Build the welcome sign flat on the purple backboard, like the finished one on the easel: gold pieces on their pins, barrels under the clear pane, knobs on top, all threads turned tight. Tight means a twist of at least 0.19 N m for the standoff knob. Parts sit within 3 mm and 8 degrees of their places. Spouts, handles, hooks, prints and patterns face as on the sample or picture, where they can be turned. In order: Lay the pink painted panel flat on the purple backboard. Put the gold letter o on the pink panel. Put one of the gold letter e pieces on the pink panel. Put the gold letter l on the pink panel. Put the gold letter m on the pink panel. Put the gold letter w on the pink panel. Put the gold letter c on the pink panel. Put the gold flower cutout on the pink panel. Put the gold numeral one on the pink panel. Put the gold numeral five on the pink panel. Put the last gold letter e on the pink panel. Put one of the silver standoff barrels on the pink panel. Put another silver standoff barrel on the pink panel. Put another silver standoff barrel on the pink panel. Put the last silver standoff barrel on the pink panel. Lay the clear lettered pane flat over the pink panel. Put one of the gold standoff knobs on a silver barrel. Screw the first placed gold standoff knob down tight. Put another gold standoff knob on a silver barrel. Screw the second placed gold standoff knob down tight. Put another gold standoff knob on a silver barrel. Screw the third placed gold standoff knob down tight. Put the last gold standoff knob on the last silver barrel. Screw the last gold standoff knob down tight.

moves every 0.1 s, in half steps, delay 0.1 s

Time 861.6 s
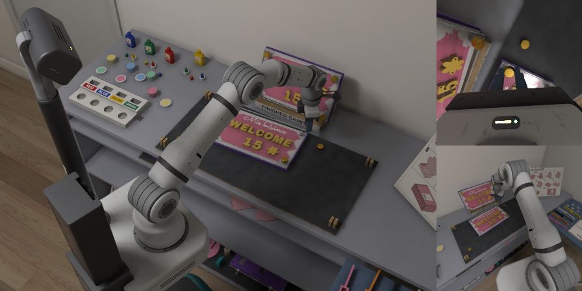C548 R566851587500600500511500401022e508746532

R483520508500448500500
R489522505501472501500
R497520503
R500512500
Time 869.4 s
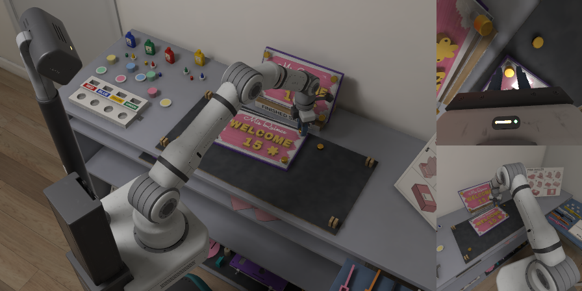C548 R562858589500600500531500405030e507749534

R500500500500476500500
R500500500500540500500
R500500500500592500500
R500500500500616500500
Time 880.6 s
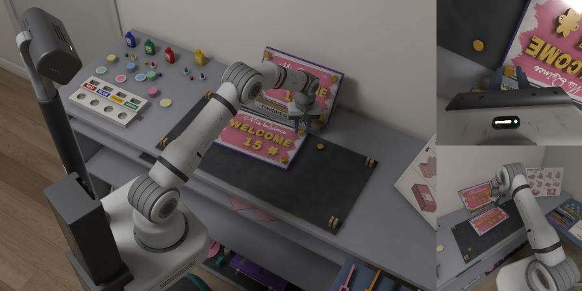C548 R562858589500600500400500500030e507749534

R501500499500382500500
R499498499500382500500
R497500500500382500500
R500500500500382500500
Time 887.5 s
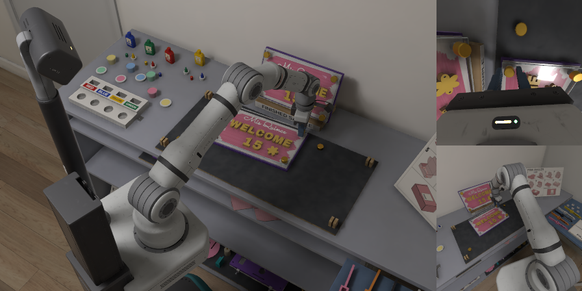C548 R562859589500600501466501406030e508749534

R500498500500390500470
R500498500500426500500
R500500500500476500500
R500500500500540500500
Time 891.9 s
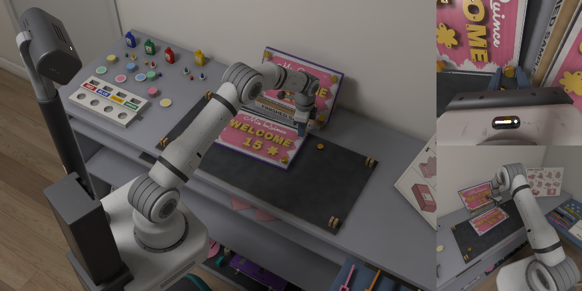C548 R562859589500600501523499597030e507749534

R500500500500384500500
R500500500500384500500
R500500500500382500500
R500498500500382500500
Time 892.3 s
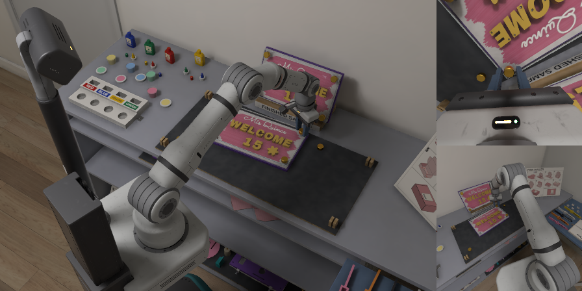C548 R562859589500600501440499580030e508749534

R500498500500384500500
R500500500500384500500
R499500499500390500470
R499500499500428500500
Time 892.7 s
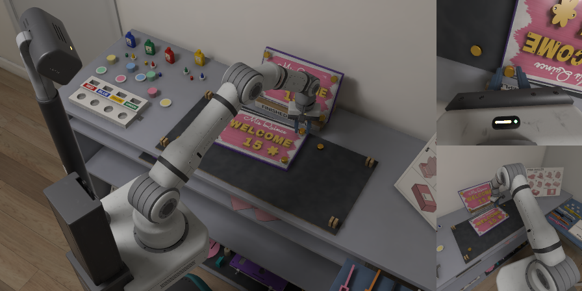C548 R562859589500600501400500504030e508750534

R500500500500476500500
R500500500499536499500
R500500500499584499500
R500500500500604500500
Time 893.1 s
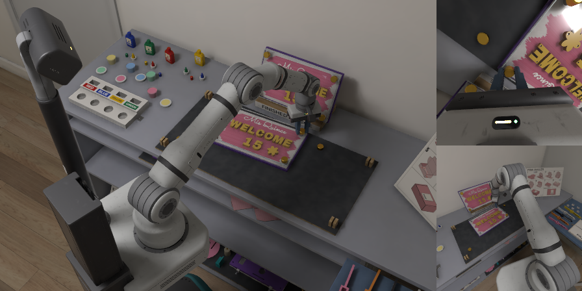C548 R562859589500600500401500484022e508750535

R500500500500608500500
R500500500500608500500
R500500500500608500500
R500500500500608500500
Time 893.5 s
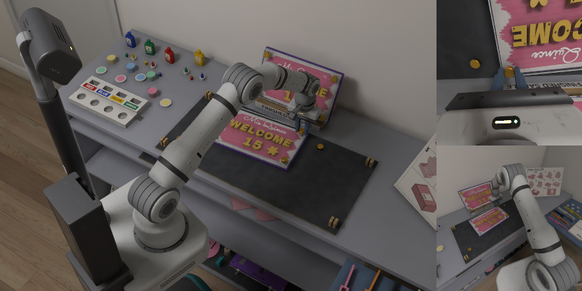C548 R562859589500600500420499560022e508750534

R500500500500606500500
R500500500499606499500
R500500500499608499500
R500500500500610500500
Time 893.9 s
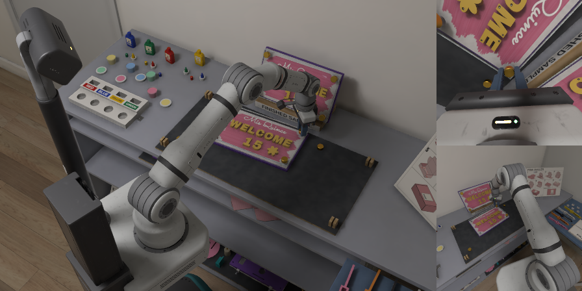C548 R562859589500600500487500599022e508750534

R500500500500604500500
R500500500500564500500
R500500500500524500500
hold
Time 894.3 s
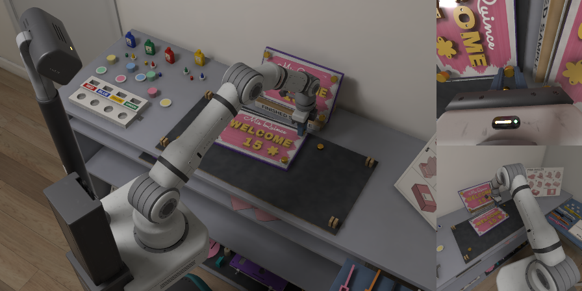C548 R562859589500600500552500586022e508750535

hold
R500500500500544500500
R500500500500588500500
R500500500500604500500
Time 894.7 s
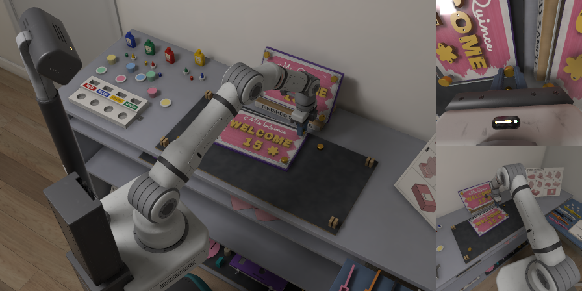C548 R562859589500600500563500577022e508750535

R500500500501600499500
R500498500501564499500
R500498500500524500500
hold
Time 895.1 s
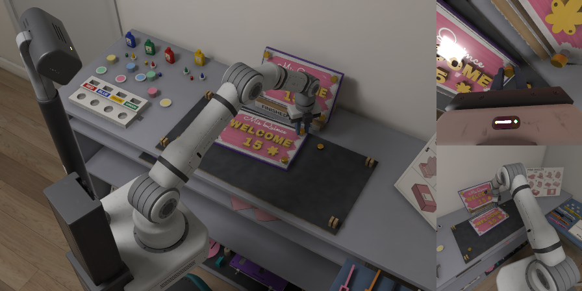C548 R562859589500600501597500524022e508749534

hold
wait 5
R500496500500500500510
hold
hold
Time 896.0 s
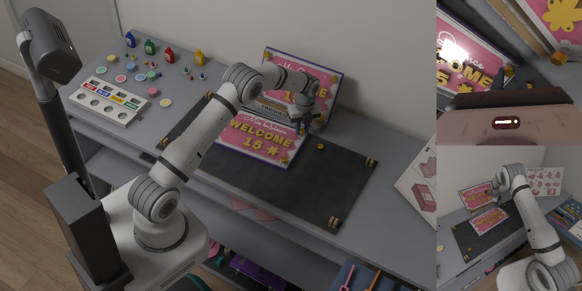C548 R562859589500600501598500522022e508749534

hold
R500494500
R501482499
R504472496500488500504
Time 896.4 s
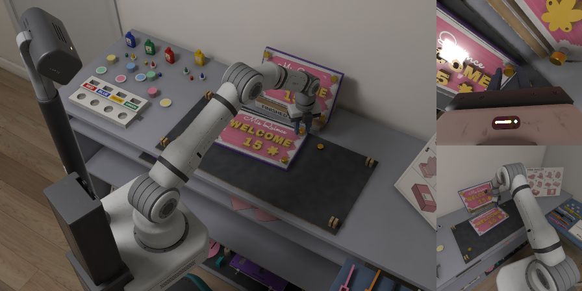C548 R562858589500600501598500522032e507749534

R510470490500468500500
R517476483500444500500
R523482478500422500500
R527488476500410500500
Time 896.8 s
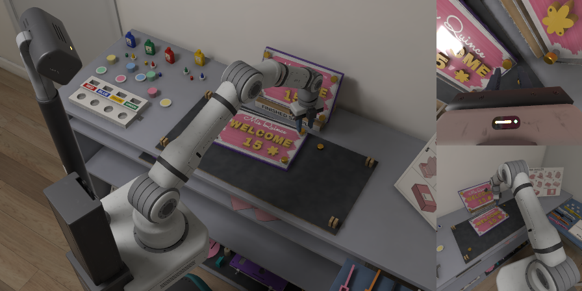C548 R564853587500600501590500544036e507746532

R529494475500406500500
R529498475500406500500
R529500475500406500500
R527504476500406500500
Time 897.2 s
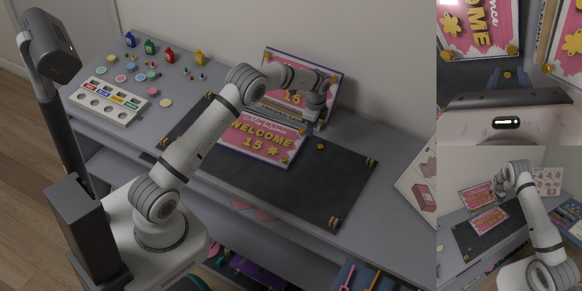C548 R570851582500600501541499591036e510746529

R526508478500406500500
R523514481500418500500
R517520483499434499500
R511524489499456499500
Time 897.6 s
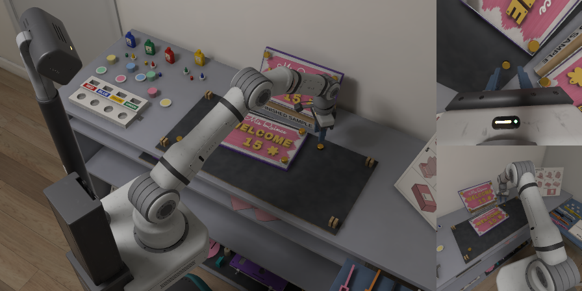C548 R576853577499600501474499597036e514748527

R506524494500480500500
R501518499
hold
R500500500
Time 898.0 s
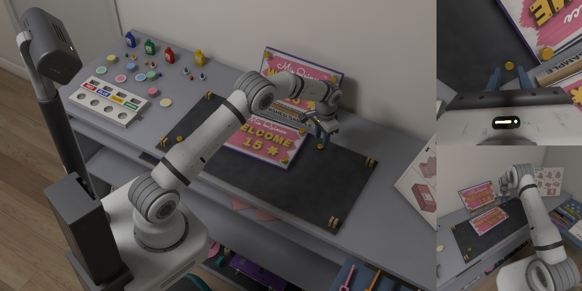C548 R578858575500600500455499589036e516751527

hold
R500500500
hold
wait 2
R500508500
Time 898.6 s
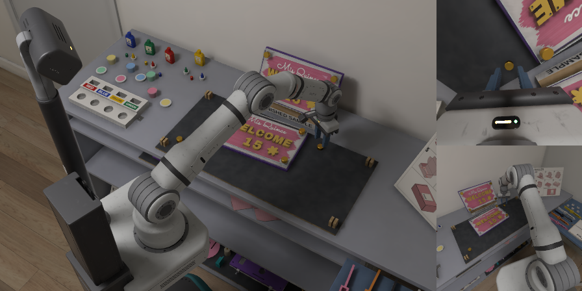C548 R578858575500600500456500590036e516751527

R500518500
R500530500
R499534499
R499526499
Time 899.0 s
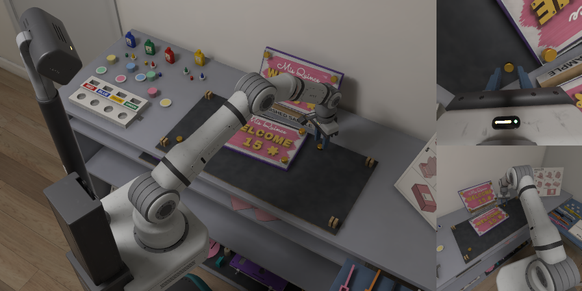C548 R578862575500600500456500590036e516754527

R500514500500500500477
R500506500
hold
R499500499
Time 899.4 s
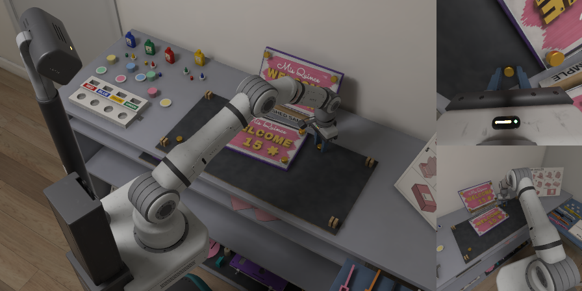C548 R578866575500600500456500590027e517756528

hold
hold
R500500500
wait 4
R500502500
hold
hold
R500488500
R497472503500498500500
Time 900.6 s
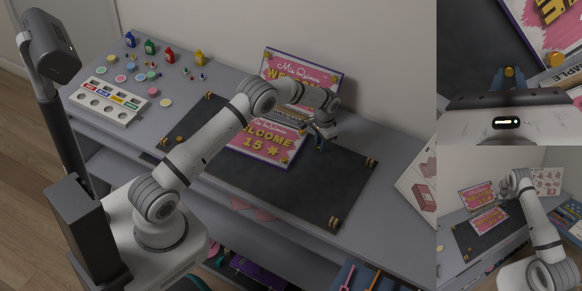C548 R578866575500600500456500590022e517756528

R484454510500486500500
R469446516500470500500
R453452529500444500500
R439466537500418500500
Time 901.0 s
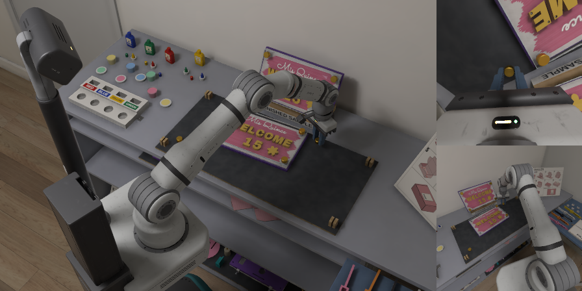C548 R574857577500600500446500584022e514750528

R430476543500404500500
R427482545500402500500
R427486545500400500500
R426490544500398500500
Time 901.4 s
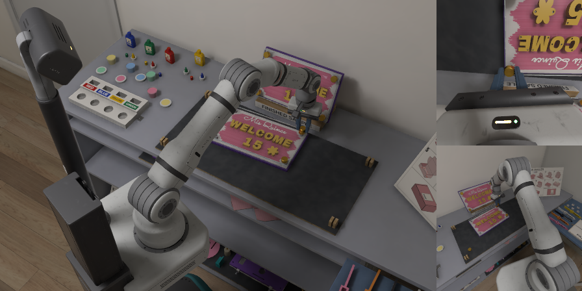C548 R560852586500600500405500531022e505743532

R424492545499400501500
R424494545500400500500
R424496545501398501500
R424496545501400501500
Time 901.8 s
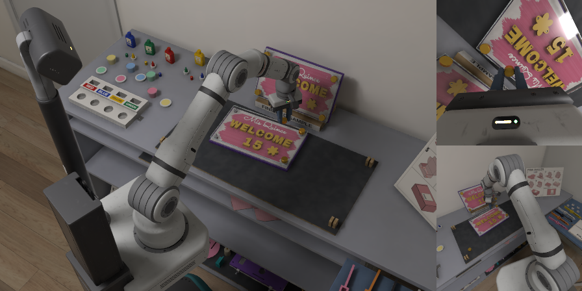C548 R543850596500600500410500457022e496739537

R426498547500400500500
R427500545500400500500
R429500544500400500500
R429502544500400500500
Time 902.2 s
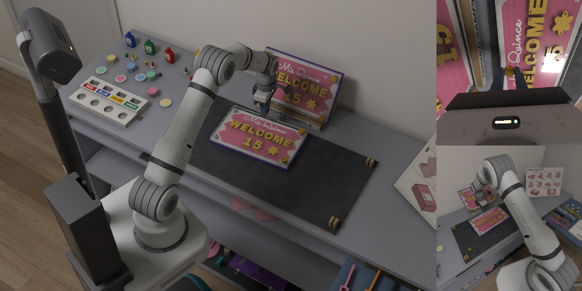C548 R527850607500600500465500406022e487738542

R430504543500400500500
R433506540501400501500
R440508536501408501500
R449510530500420500500
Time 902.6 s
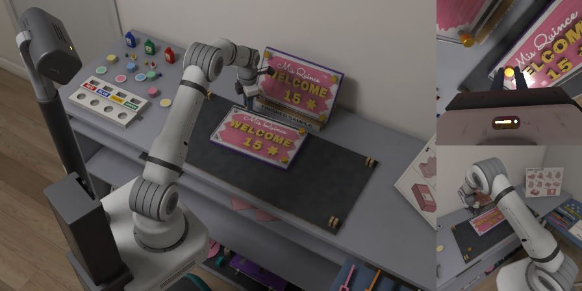C548 R512851616500600500539500408022e480739547

R460512525500436500500
R470516518500454500500
R481520510501476501500
R491520506501492501500
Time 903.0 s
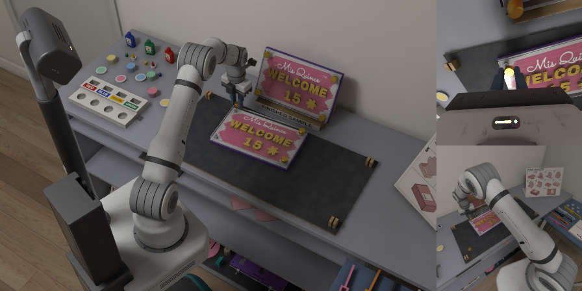C548 R503853622500600500578500438022e475742551

hold
R500504500
hold
hold
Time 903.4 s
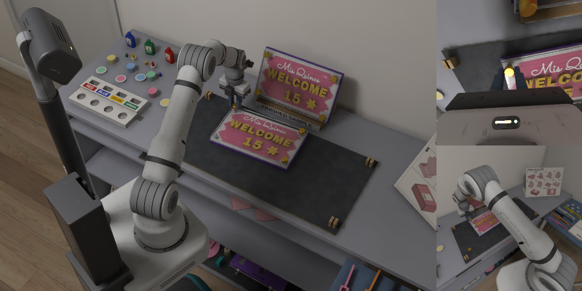C548 R502856622499600501581501441022e475744552

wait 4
R500502500
R500504500
R500506500
R500504500
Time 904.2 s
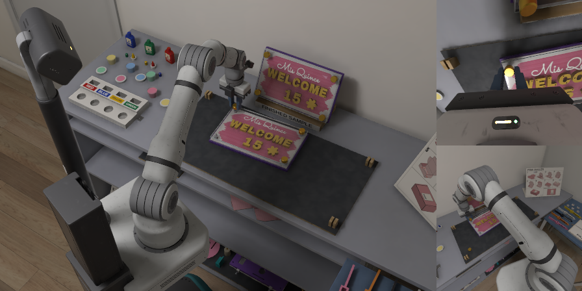C548 R502857622499600501580501441022e475744552

R499504499
hold
hold
R500500500500550500500
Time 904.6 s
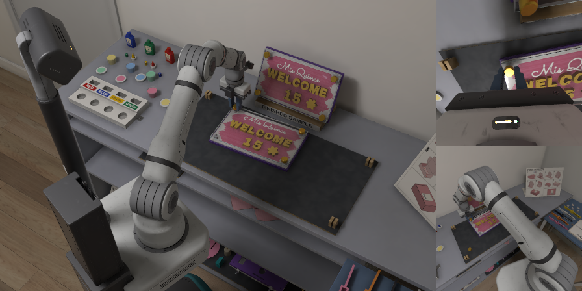C548 R502858622500600501580501441022e475744553

R500500500500598500500
R500500500500616500500
R500500500500618500500
R500500500500618500500
